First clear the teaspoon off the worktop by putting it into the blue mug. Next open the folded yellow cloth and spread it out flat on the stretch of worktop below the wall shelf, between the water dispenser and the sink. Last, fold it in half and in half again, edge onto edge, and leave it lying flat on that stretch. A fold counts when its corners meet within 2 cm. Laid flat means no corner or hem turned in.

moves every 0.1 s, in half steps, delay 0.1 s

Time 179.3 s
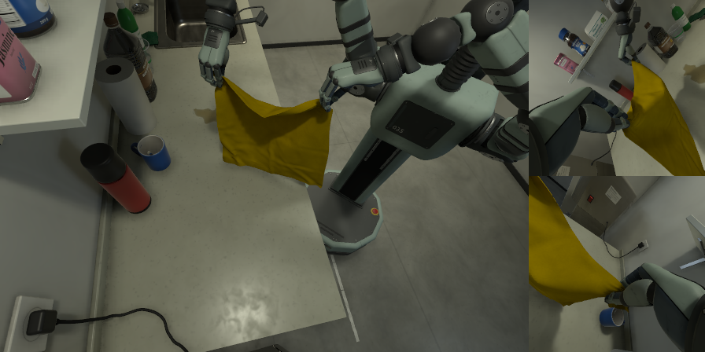C561 R480610378498600496466495406000t511533606i514542605m503539606r489538602e551568417 L541597351475597499597525502000t512469606i517458605m504460606r490462602e635577328

R481438512507498520500 L513496516
R485450509504500516500 L511498513500500498500e506492510
R493470504502500509500
L506498501
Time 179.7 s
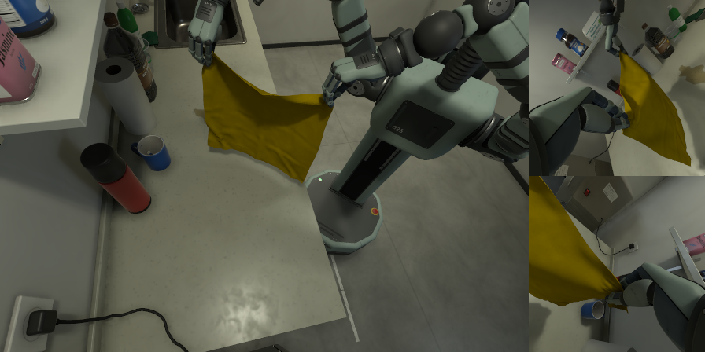C561 R474598380486599499468495405000t511533606i514542605m503539606r489538602e549570420 L543597354477597499597523502000t512469606i517458605m504460606r490462602e636576330

hold
hold
hold
hold
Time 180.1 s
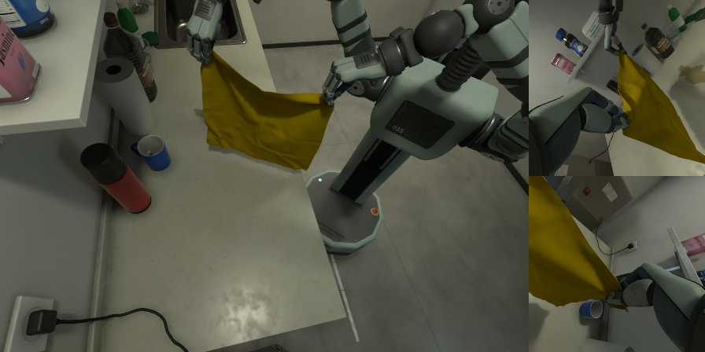C561 R474598380485599500468495405000t511533606i514542605m503539606r489538602e549570420 L543597354478597500597522502000t512469606i517458605m504460606r490462602e636575330

hold
hold
hold
hold
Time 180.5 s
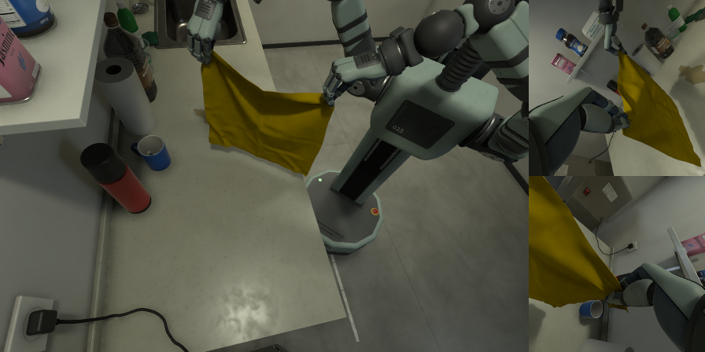C561 R474598380485599500468495405000t511533606i514542605m503539606r489538602e549570420 L543597354478597500597522502000t512469606i517458605m504460606r490462602e636575330

hold
hold
hold
hold
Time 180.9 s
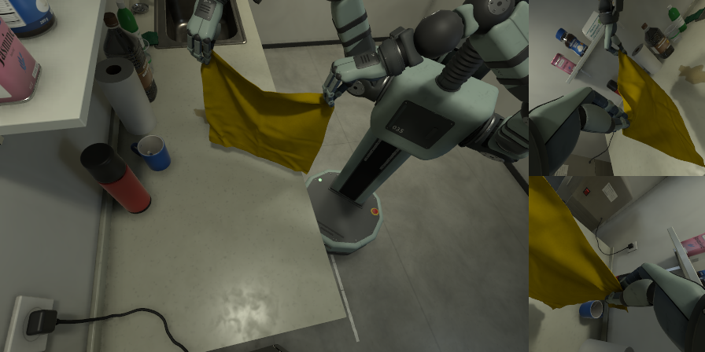C561 R474598380485599500468495405000t511533606i514542605m503539606r489538602e549570420 L543597354478597500597522502000t512469606i517458605m504460606r490462602e636575330

hold
hold
hold
hold
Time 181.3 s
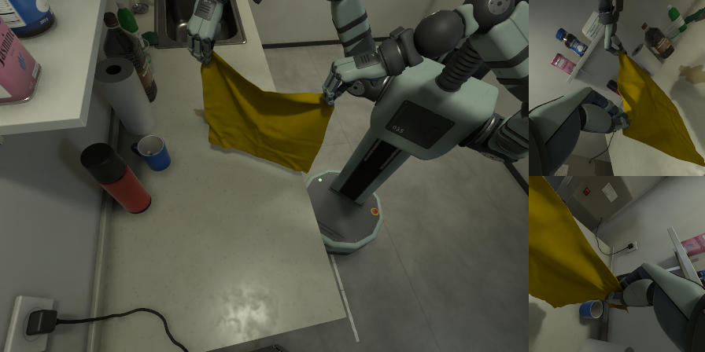C561 R474598380485599500468495405000t511533606i514542605m503539606r489538602e549570420 L543597354478597500597522502000t512469606i517458605m504460606r490462602e636575330

hold
hold
hold
hold
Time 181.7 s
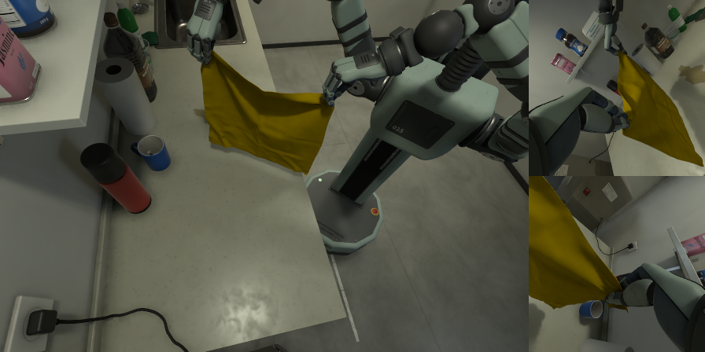C561 R474598380485599500468495405000t511533606i514542605m503539606r489538602e549570420 L543597354478597500597522502000t512469606i517458605m504460606r490462602e636575330

hold
R503516497 L503512497
R501534494 L500524492
R499540489 L499530487
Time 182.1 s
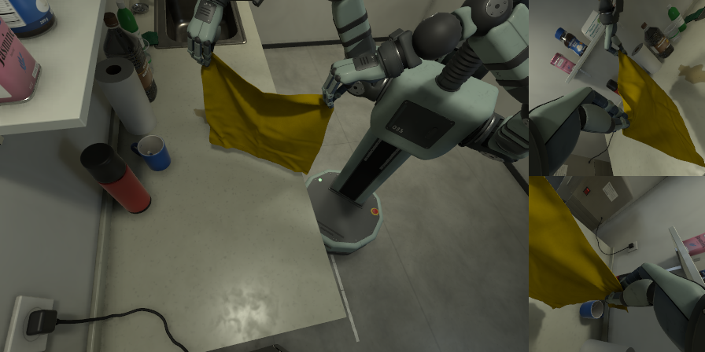C561 R474600380485599500468495405000t511533606i514542605m503539606r489538602e549570419 L542599354478597499597522502000t512469606i517458605m504460606r490462602e636576329

R498538485 L498528483
R492532473 L493526471
R489524460500500502500 L487524460
R485520453 L485520453500498502500
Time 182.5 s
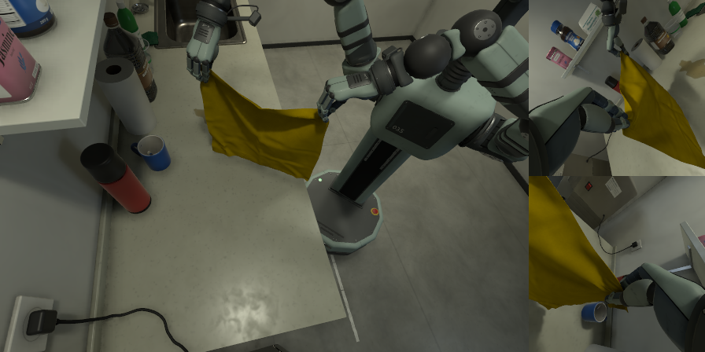C561 R473607376485599500468495405000t511533606i514542605m503539606r489538602e550569414 L541604350478597500597522502000t512469606i517458605m504460606r490462602e636579324

R486518451498500501500 L486516449
R486514449 L486514449500498502500
R486514451 L486516451
R486516451 L486516451500498502500
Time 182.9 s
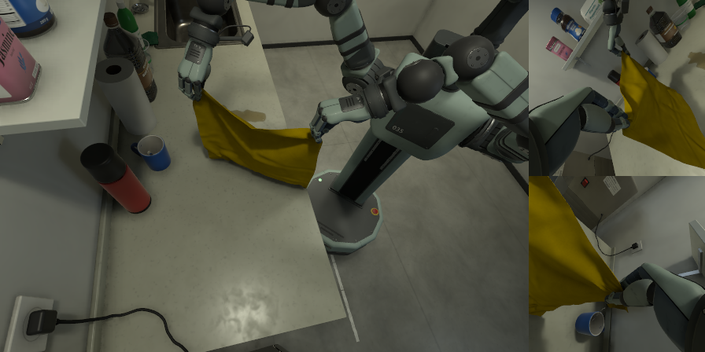C561 R468612364484599499468494405000t511533606i514542605m503539606r489538602e546572408 L536609338477597499597523504000t512469606i517458605m504460606r490462602e635582320

R484518450498500501500 L484520450500496502500
R484524449 L484524449499496504500
R485530447496502501500 L485530447e487530478
R483534444493502502500 L483534444499498504500
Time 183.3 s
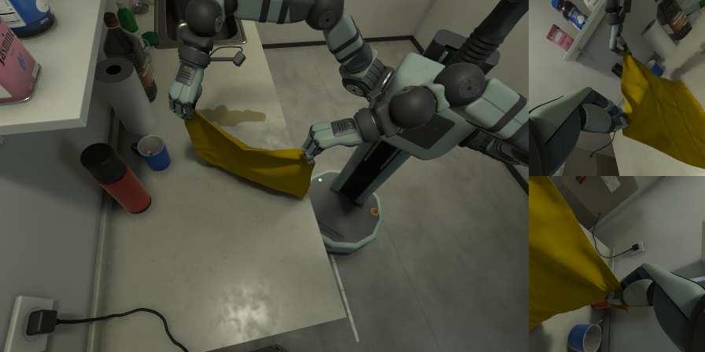C561 R464617353484599498468493406000t511533606i514542605m503539606r489538602e541577403 L532614327475597498597525505000t512469606i517458605m504460606r490462602e634586316

R483538444493502502500 L483540444499496506500
R485544447493504502500 L483544444499496506500
R486546449493504504500 L484546449500496506500
R488550451493502504500 L487550453500496506500
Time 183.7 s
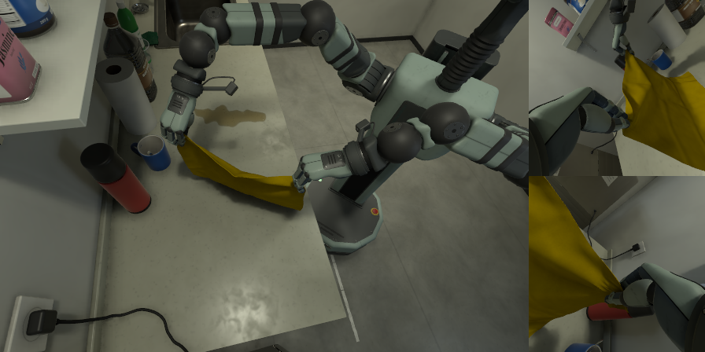C561 R459626341482598493465487407000t511533606i515542605m503539606r489538602e537583396 L527623314472596497596528507000t512469606i517458605m504460606r490462602e633592310

R488554456493502502500 L488554456499496504500
R489558460493502502500 L487558460499494504500
R488562464493502504500 L489560462499494504500
R490562465491502504500 L490562465499496504500e490548481
